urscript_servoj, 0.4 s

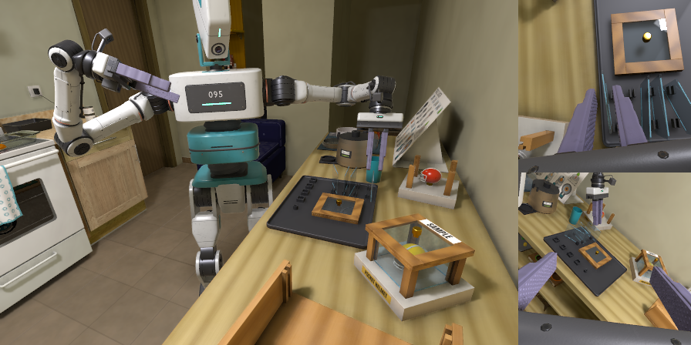R joints 62 45 -17 114 -59 83 -40, 372 -87 371, 0 92 -39, 94 14 32, 128. L joints 110 118 -98 118 -83 76 -23, 337 495 109, 44 -19 -88, -39 -92 0, 22. Torso joints 374. Base. Camera 1119 136 446, -92 0 -39, 2 100 -6
servoj([1.0789, 0.7817, -0.2994, 1.9860, -1.0312, 1.4546, -0.6969]) # right
rq_move(0) # right
servoj([1.9156, 2.0649, -1.7112, 2.0645, -1.4461, 1.3262, -0.4002]) # left
rq_move(211) # left
set_torso([0.374])
set_base([0.000, 0.000, 0.0000])

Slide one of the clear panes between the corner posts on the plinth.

servoj([1.9123, 2.0703, -1.7152, 2.0664, -1.4481, 1.3194, -0.4041]) # left
set_base([0.000, 0.000, -0.0001])
